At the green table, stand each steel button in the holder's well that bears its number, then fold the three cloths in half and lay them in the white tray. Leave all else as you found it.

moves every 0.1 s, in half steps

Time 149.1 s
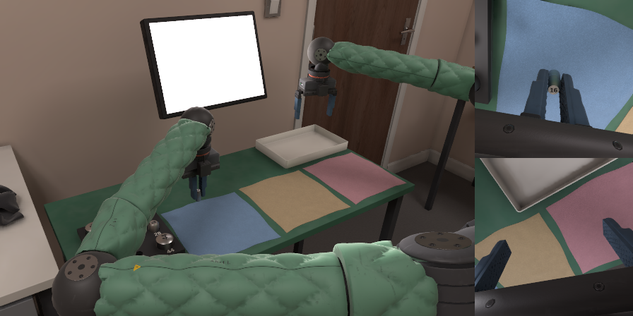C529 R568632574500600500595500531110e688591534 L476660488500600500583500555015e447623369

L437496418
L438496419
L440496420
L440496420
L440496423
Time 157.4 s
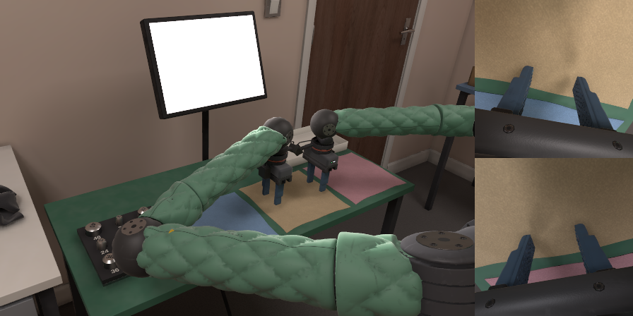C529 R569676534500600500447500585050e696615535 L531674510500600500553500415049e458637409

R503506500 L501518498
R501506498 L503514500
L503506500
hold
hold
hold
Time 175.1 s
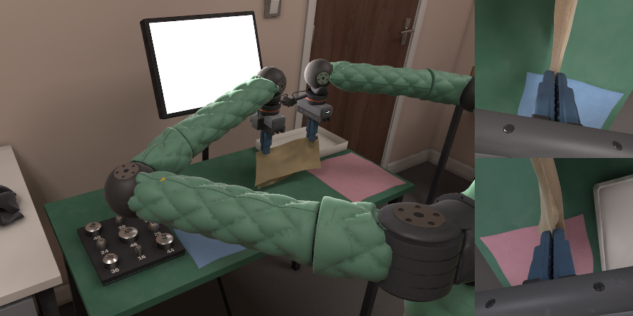C529 R563643552500600500447500585003e689599553 L525643528500600500553500415002e450616431

B522500500
B518500500
B513500500
B507500500
hold
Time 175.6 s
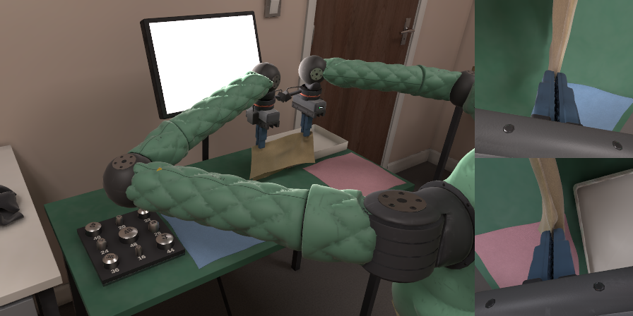C529 R561643560500600500447500585003e687598561 L522643536500600500553500415002e448616439

hold
hold
hold
hold
hold
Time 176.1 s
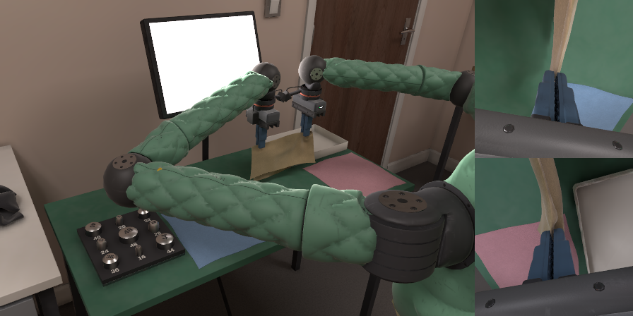C529 R561643560500600500447500585003e687599561 L523643536500600500553500415002e448616439

hold
hold
hold
hold
hold
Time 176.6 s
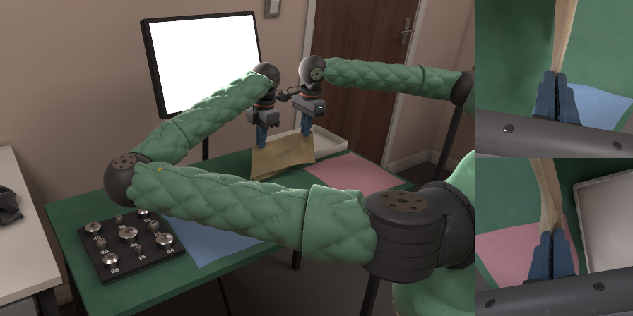C529 R561643560500600500447500585003e687599561 L523643536500600500553500415002e448616439

hold
hold
hold
hold
hold
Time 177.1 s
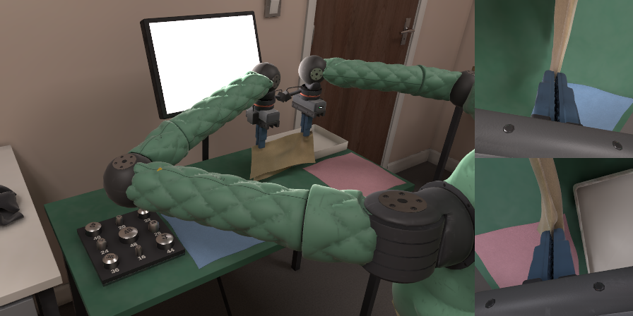C529 R561643560500600500447500585003e687599561 L523643536500600500553500415002e448616439

hold
hold
hold
R510496503 L509496502
R517498508 L517496508
R525498514 L525496514
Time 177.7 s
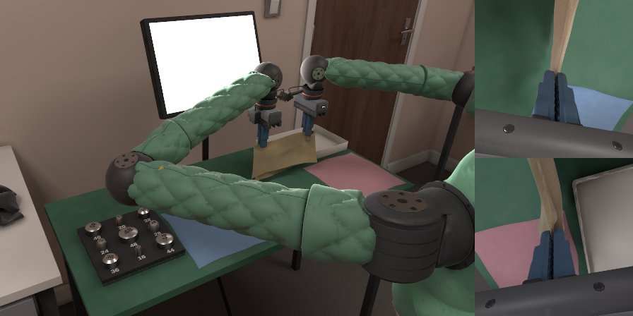C529 R563643562500600500447500585003e688599561 L525643538500600500553500415002e448616441

R531498518500498500500 L530496520
R538498523 L538498523
R542498527 L542498527
R547498530 L547498530
R549498532e537506498 L550496533e529498554
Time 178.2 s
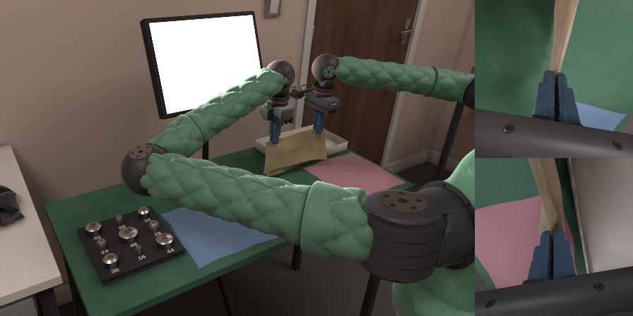C529 R573643569500600500447500584003e698600561 L535643545500600500553500415002e454617452

R552498534e538504496 L553498532e530474553
R553496532e538508496 L553496532e528470549
R552496531e535510496 L550496533e532488551
R549498532e534508495 L550498533
R552500534 L552498534
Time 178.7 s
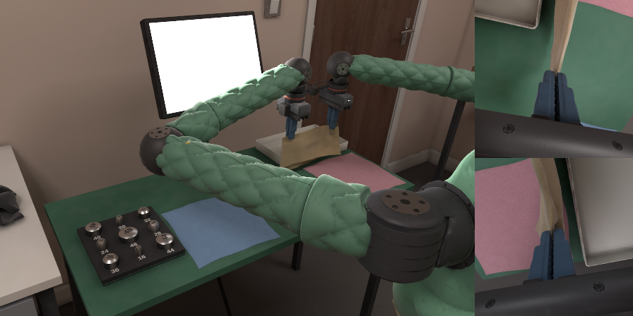C529 R587643579500600500446500584003e710600560 L549643555500600500553500415002e462611465

R552498534 L550498533
R549496532 L550498530
R547498530 L547498530
R539500532 L540500533
R532502537 L534502535e536502539
